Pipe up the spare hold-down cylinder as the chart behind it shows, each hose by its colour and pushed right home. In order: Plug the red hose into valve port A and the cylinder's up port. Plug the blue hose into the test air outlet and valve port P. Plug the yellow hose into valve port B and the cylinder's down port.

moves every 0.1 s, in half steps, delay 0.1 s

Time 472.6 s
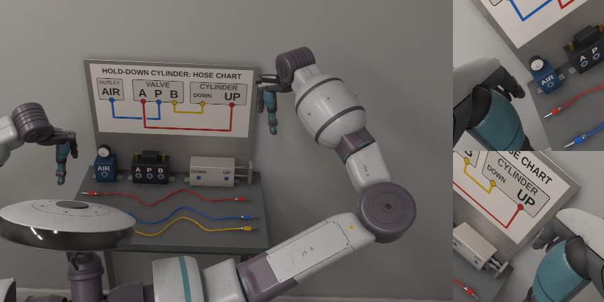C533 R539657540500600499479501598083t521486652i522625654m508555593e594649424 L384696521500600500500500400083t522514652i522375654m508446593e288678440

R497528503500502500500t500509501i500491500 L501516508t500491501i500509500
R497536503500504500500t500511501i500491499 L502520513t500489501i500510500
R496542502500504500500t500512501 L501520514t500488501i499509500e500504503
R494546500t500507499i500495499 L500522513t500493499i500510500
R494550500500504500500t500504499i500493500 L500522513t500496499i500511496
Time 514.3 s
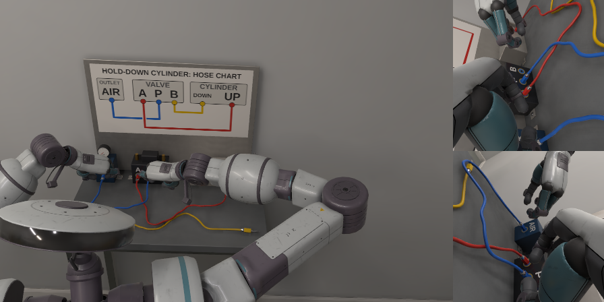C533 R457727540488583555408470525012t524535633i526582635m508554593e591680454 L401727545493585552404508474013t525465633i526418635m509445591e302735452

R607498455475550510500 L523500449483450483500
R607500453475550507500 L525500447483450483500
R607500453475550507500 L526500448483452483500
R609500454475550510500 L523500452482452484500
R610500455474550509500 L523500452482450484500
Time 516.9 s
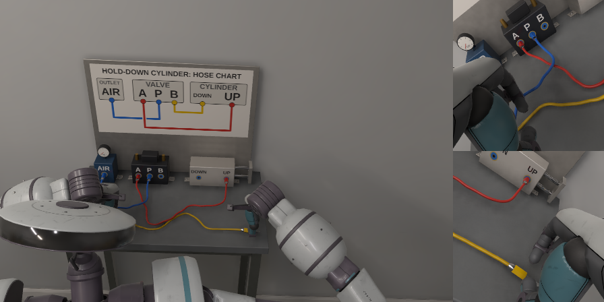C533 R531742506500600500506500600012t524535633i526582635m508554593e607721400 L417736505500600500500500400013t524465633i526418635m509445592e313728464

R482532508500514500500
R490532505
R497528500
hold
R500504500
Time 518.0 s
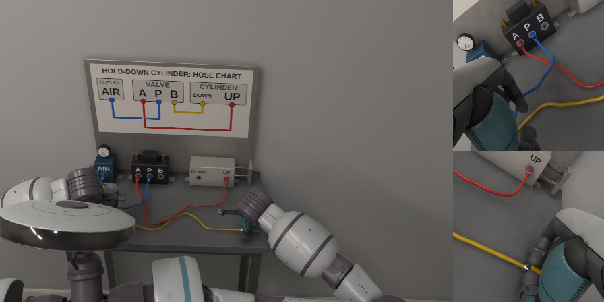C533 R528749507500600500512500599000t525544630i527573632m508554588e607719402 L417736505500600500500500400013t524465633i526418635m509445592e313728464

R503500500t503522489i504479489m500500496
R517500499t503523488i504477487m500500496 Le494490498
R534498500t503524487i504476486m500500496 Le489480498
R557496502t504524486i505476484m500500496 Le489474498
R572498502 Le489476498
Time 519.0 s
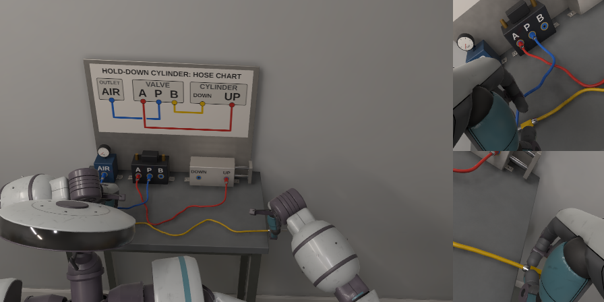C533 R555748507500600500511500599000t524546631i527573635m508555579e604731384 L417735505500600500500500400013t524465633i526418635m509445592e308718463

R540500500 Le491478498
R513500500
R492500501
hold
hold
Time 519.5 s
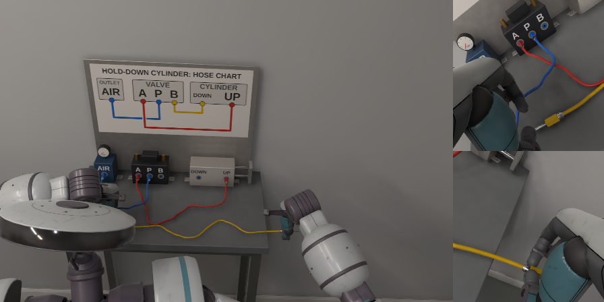C533 R560748507500600500512500599000t524546631i527573635m508555579e603732383 L417736505500600500500500400013t524465633i526418635m509445592e307715463

hold
hold
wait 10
Rt505523486i506475482m500501500
hold
hold
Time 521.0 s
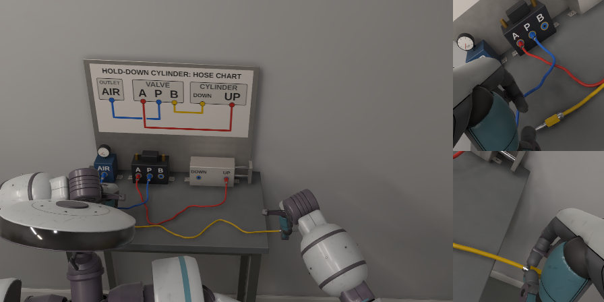C533 R560748507500600500512500599000t525546632i527572635m508556579e603732383 L417736505500600500500500400013t524465633i526418635m509445592e307715463

L519516503
L537532506
L542546507e531522522
L534550506e522524514
L517544502e510524504
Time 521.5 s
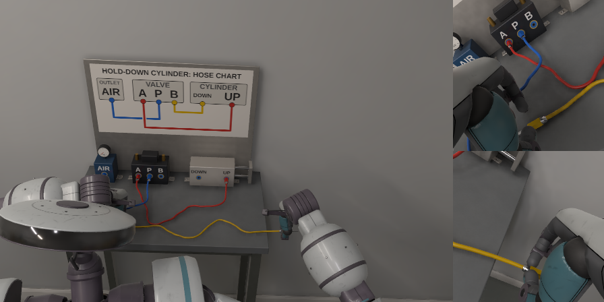C533 R560748507500600500512500599000t525546632i527572635m508556579e603732383 L425744507500600500500500400013t524465633i526418635m509445592e314719467

L506532500e503522497
L501518498e498510496
hold
hold
hold
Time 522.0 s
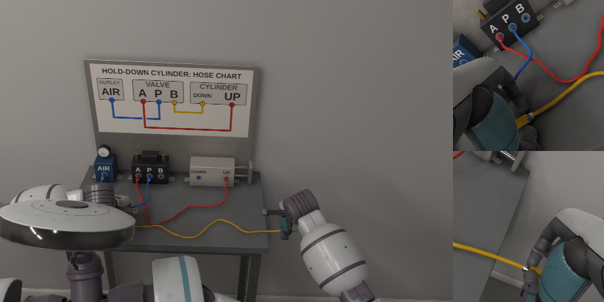C533 R560748507500600500512500599000t525546632i527572635m508556579e603732383 L426749506500600500500500400012t524465633i526419635m509445592e314722467

Lt500499500i500501501
Lt500496500i500504501
Li500504500
Lt500496500i501505500
Li501505500
hold
Lt499498500i500505500
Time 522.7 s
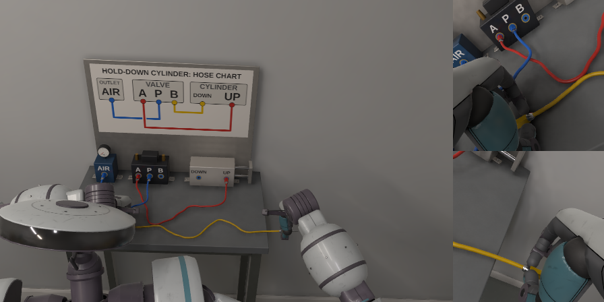C533 R560748507500600500512500599000t525546632i527572635m508556579e603732383 L426749506500600500500500400004t525460633i527425635m509445592e314722467

Lt499497500i500505500
Lt500497500
Lt501498498i501502498
R500498500 L500500500t501498498m500500498
R500480500t504523487 L498484499t501496498i501504498
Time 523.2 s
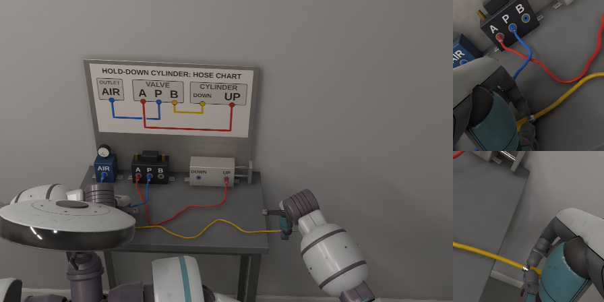C533 R560748507500600500512500599000t525546632i527572635m508556579e603732383 L426749506500600500500500400001t524459633i527429635m509445592e314722467

R498458499 L498464499t500496499m500500498e502474507
R494434495500494503500 L501442496497504500500i500503500m500500498e495434509
R486418488500486503500 L504424493496510502500t500496499i500504499e492414509
R476404479502474507500 L507406485493518502500e496420507
R464400474502462510500 L511402481489528504500t501495498i501506497m500500499
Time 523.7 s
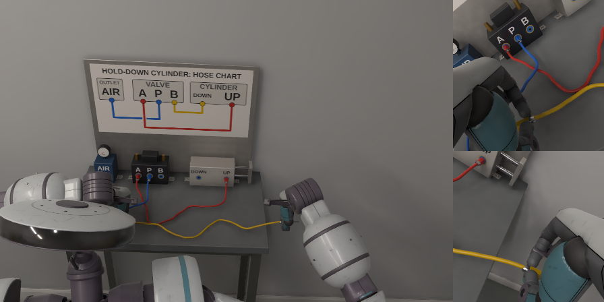C533 R558732505498600501504499600000t525546632i527572635m508556579e604730389 L426735505499600498495498400000t524457633i527430635m509445589e313706469

R452414482504456511500 L515412486488536505500t500494498
R440438496502452513500 L520432499485542505500i501507497m500500499
R426468515502450513500e507470541 L524456515485544505500t501493497m500500499
R416492530504450514500 L526478528485544505500t501492497i502508496
R409508541504452514500 L527496536485544505500
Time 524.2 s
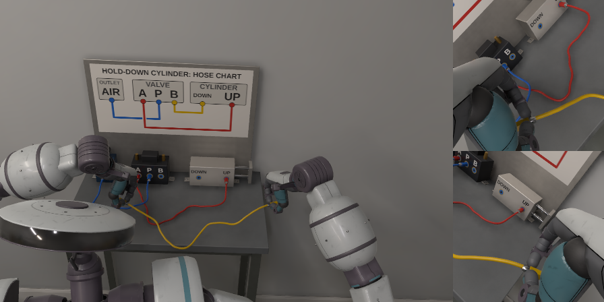C533 R541715504488599502462494592000t525546632i527572635m508556579e606724399 L431716504491599488460485410000t524457633i527430636m509445588e319698473

R408514545504452514500 L530506542485544505500t501491496i502509495m500500499
R405516545504450514500 L532512546485542505500
R407518546504452514500 L532516549485542505500t501490495i501510494m500500499
R409522551504452514500 L531522553486544507500e550506528
R409526556505452515500 L530526557486544507500t501489495i502511493m500500499
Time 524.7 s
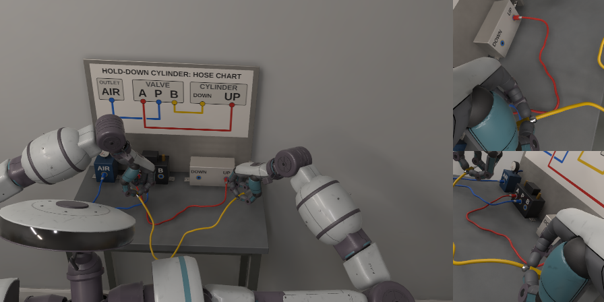C533 R516718516477597497426485566000t525546632i527572635m508556579e606709418 L439718516478595479429470436000t524457633i527430636m509445587e332700481

R416536567505452515500 L527532566486544507500
R422546578504454514500 L527542573486542507500t501488495i502512493m500500499
R427556588504456514500e451406621 L526550583488542505500
R433558590505458512500e436426629 L525554588488540505500t502487494i503513492m500500499
R439558582504462511500e428452626 L520554581490536505500
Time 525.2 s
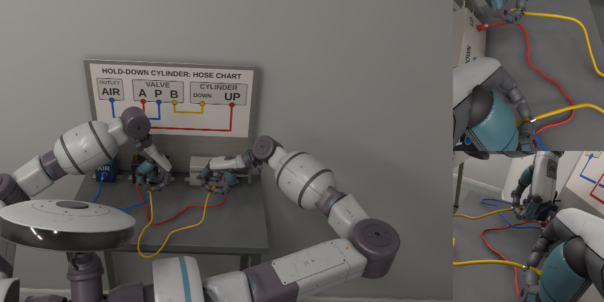C533 R495728535469594488408473527000t525546632i527572635m508556579e595684449 L446729535464591478412459475000t524456633i527430636m509445586e353703489

R447550573503466508500e425474617 L517546573492532503500t502486493i503515491m500500499
R463540558503470508500 L511536557495526503500
R478530544503478505500 L506528542496520505500
R491518526503488503500e473512537 L503514521500512503500t502485492i500516490m500500499
Re494512510 L503502505502504501500
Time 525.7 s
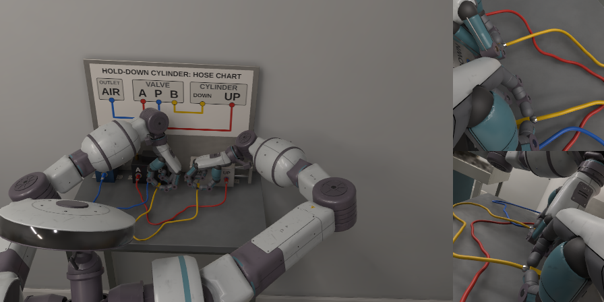C533 R484739552466592481406466500000t525546632i527572635m508556579e580682471 L449740552456588481411455500000t524456634i531431636m509445585e370704492

Lt503483491i501517489
hold
hold
L499502502t503482491i504518488m500500499
L497502503
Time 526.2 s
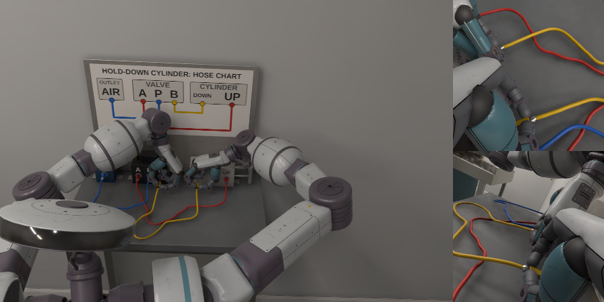C533 R484739552466592482406466499000t525546632i527572635m508556579e580682471 L449739552456588482411455501000t524456633i527431636m509445584e370704492

Lt503481490i504519487m500500499
hold
L500500500t503480489i504520486m500500499
hold
Ri506475481 Lt503479489i504521485
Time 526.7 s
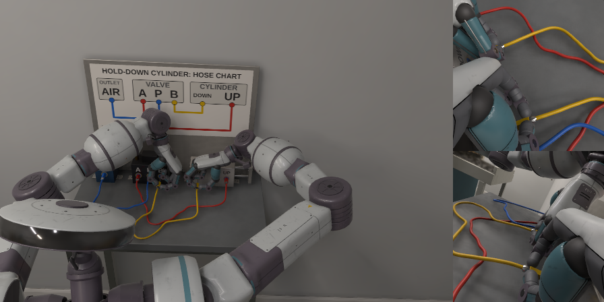C533 R484739552466592482406466499000t525546632i527572635m508556579e580682471 L448740552456588482411455500000t524456633i528431636m509445583e370704492

hold
Lt503478488i504522484m500500499
hold
hold
Lt504477487i505523483
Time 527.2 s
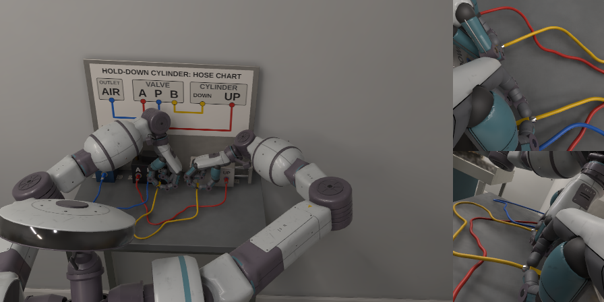C533 R484739552466592482406466499000t525546632i527572634m508556579e580682471 L448740552456588482411455500000t524456633i528431636m509445581e370704492

hold
Lt504476486i505524482m500499499
hold
hold
Lt504475485i506525480m500500499
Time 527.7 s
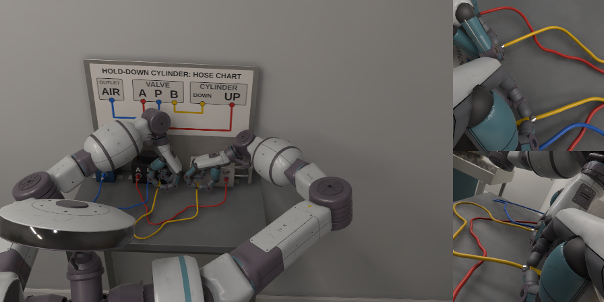C533 R484739552466592482406466499000t525546632i527572634m508556579e580682471 L448740552456588482411455500000t524456633i527431636m509444581e370704492

hold
hold
Lt504474484i506526479
hold
Lt505473483i507527478m500500499
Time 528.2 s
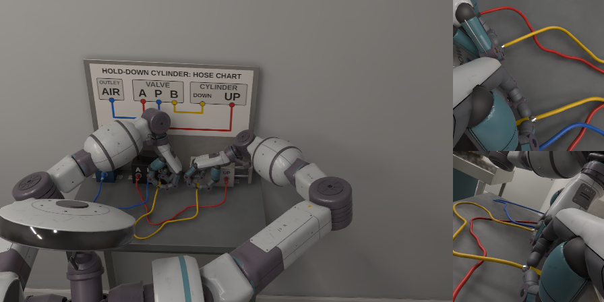C533 R484739552466592482406466499000t525546632i527572634m508556579e580682471 L448740552456588482411455500000t524456633i527431636m509444580e370704492

hold
hold
hold
hold
hold
R499502504497500500500 L502502504496498499500e506490502
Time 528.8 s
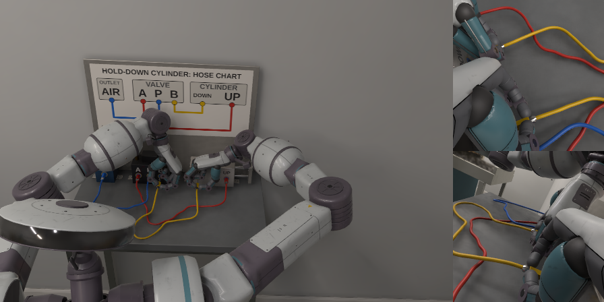C533 R484739552466592482406466499000t525546632i527572634m508556579e580682471 L448740552456588482411455500000t525456633i527431636m509444579e370704492

R499506510494500500500 L504502511493494499500e513482503
R500506516e490510515 L503502518494494500500e519482503
R500502518e492512512 L501500520e517482502
R500500516e492508509 L501500514e511480502
R501498511 L499498510e509484502
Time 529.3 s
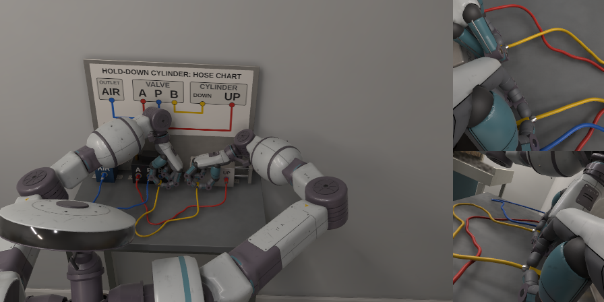C533 R484740555466592479406466500000t526545632i527572634m508556579e578685474 L449740555456587477411455500000t525456633i527431636m509444579e374699493

R501500511 L499500510e501488498
Le498492499
hold
hold
hold
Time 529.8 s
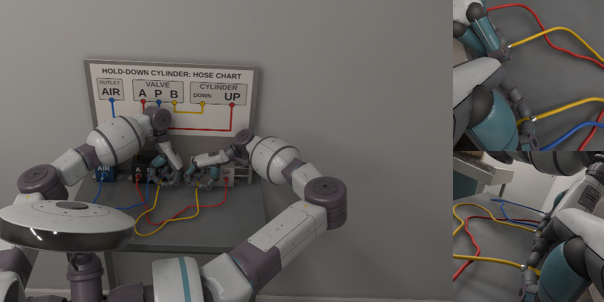C533 R484740555466592480406466500000t527545633i527571634m508556579e578685474 L449740556456587477411455499000t525456633i527431636m509444579e374697493

hold
hold
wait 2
R502500501t501524486 Lt504473484
R500500494
R499500489
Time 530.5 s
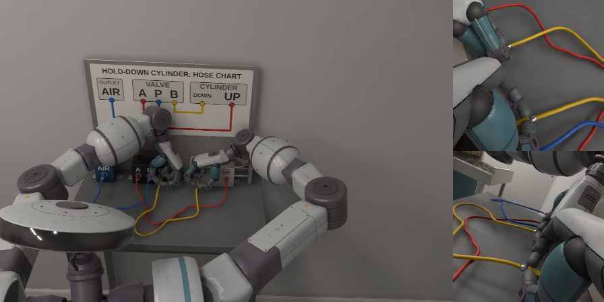C533 R484740555466592480406466500000t527545633i527571634m508556579e578685474 L449740557456587477411455499000t525456633i527431636m509444579e374697493

R499498486
R501498490 L500498497
hold
hold
hold
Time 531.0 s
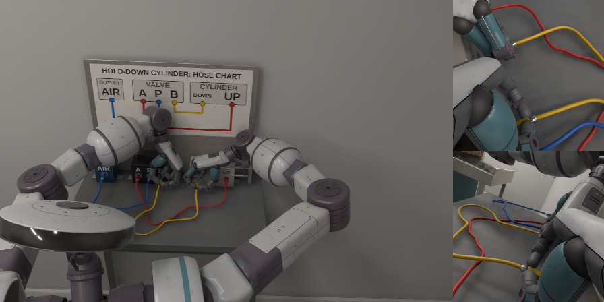C533 R484740553466592480406466500000t527545633i527571634m508556579e580685472 L449740557456587477411455499000t525456633i527431636m509444579e374697493

hold
hold
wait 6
R503496503503498500500t500524486i506476481
R505494507506494500500
R505494512 Li507528477
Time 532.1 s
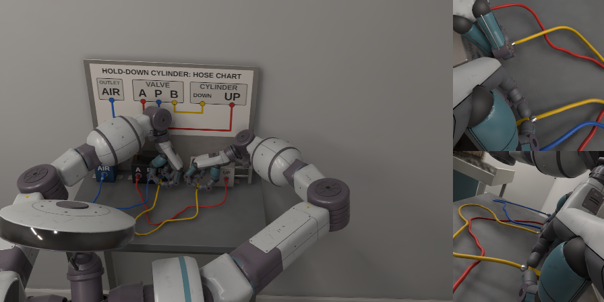C533 R485739554467592481406466498000t526545633i527571634m508556579e579685473 L449740557456587477411455499000t525456633i527431636m509444579e374697493

R503498515
R501500514
R499500510
R498500506
R499500502
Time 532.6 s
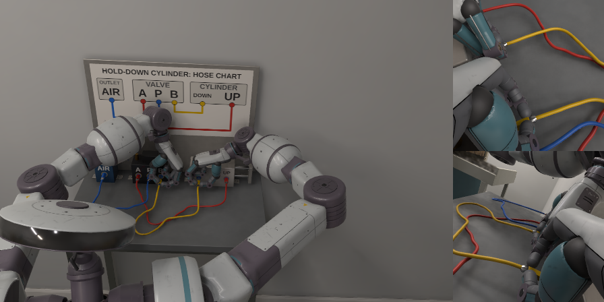C533 R485739557467592481406466497000t526545633i527571634m508556579e577684475 L449740557456587477411455499000t525456633i527431636m509444579e374697493

hold
hold
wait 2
R503498503516504500500 L500498503514508499500e479478497
R503496505530510502500 L500496506528514501500
R503492503536512502500 L499492502534516500500e450476491
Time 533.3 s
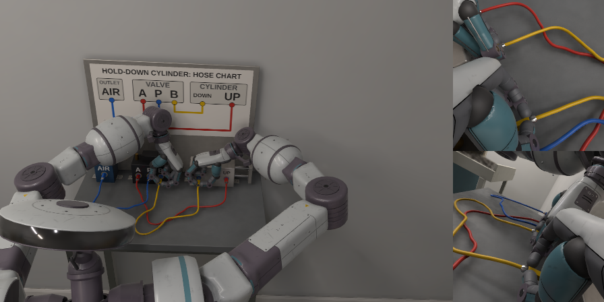C533 R485740558466594492406466496000t526545633i527571634m508556579e581685471 L449740558455589488411455500000t525456634i527431636m509444579e370694492

R503492505536514502500 L500496503535518499500e450484491
R503492508536514502500 L502494504537518500500
R503492508537514503500 L502496504537518500500
R502492507537514503500 L502496504535518499500
R502494504537512503500 L502496501535518499500
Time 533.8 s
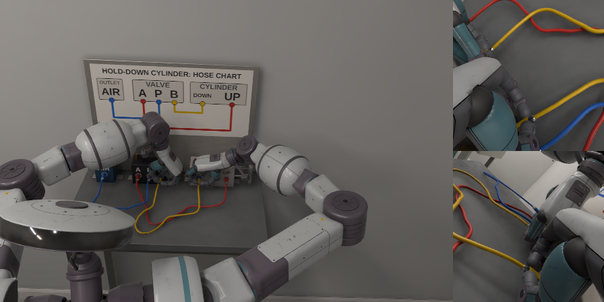C533 R485739560467591526406466497000t525544634i527571634m508556579e590687459 L449740560456586525411455499000t524457634i527431636m509444579e357691489

R503492503537512503500 L501496498536518502500
R504492501537514503500 L501496498537518500500e458494487
R503494503537514503500 L500496500535518499500
R505494504534512503500t501526484 L499496502533518499500
R506494511523508501500 L496498510521512500500
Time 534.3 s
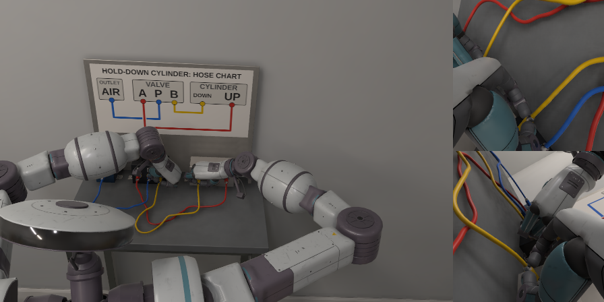C533 R485739561470577556406466497000t526544634i527571634m508556579e596692448 L449739561463573557411455500000t526458635i528430636m509444579e346692486

R507494519 L496498517
R508494528 L493500526503500500500
R510496535t501527481i505477485 L494500532
R511498536 L491500535t502470480i506527480
R510498535502502501500 L491502532
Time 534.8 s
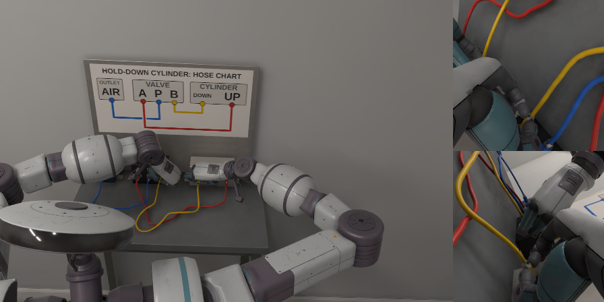C533 R485738563471575559406466496000t532545632i527573634m508556579e596692449 L449739564464571560411455500000t527458635i528430636m509444579e346693486

R509498529t497525484 L490500523
hold
hold
hold
R504498511t498518489i504481488 L496500510t500477486i504522486
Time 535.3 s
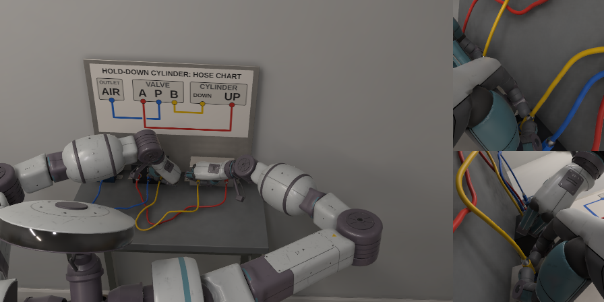C533 R485738564470574560406466495000t532546632i527573635m508556579e595692450 L449739564465571560411455500000t528457634i528430636m509444579e346693486

R502500501t499507497i501493497 L500500503t500492496i501508496
R502500501t501500500i501500500 L502500501t500501500i500501500
Rt500499500i500501500 Li500499500
Rt500499500 Li500499500
R500500500t500499500i500500499 L499502502t500500499i500499500e500492500
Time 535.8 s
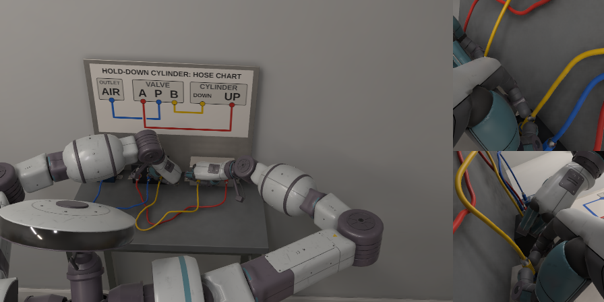C533 R485738564471574560406466496001t533544632i527575635m508556579e596692449 L449739564464571561411455500002t528459635i527429636m509444579e346693486

R499502489t500497500i500502500 L498504493t500503500i500497500
R498502477t500496500i500504500 L497504482t499506499i499492499m500501504
R497502473 L497504476t498506499i499492499m500501508
R495502472t497498500i499501500m500499504 L496502478t497502499i499496499m500502509
R495502472t495498500m500498508 L497504479t498498500m500500508
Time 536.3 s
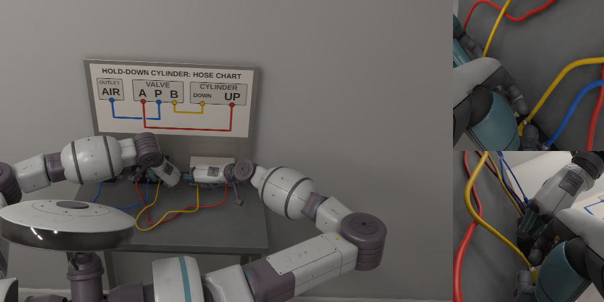C533 R485739559471574560406466497006t532540632i527579635m508556580e597693446 L449740560464571561411455499011t526465633i526421635m509446586e343692485

R497502476t494498501m500498509 L499504483t499497500i500501500m499500506
R499502486t495499501m500500508 L499502489t499497500
Rm500500506
Rt498500500 Lm500500501
Rm500500502
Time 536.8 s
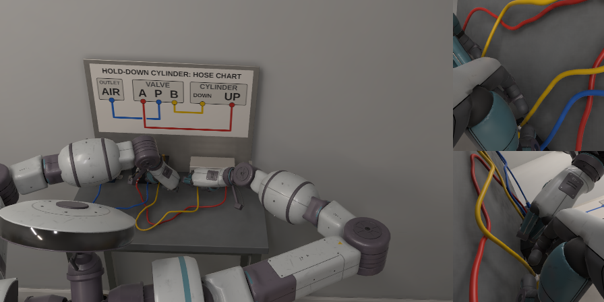C533 R484739556471574560406466497007t525539633i526578635m508554592e598694443 L448740557464571560411455499007t524462633i526422635m508446592e342692485

hold
hold
Rm500500501 L501498498
L501498498
L501498498
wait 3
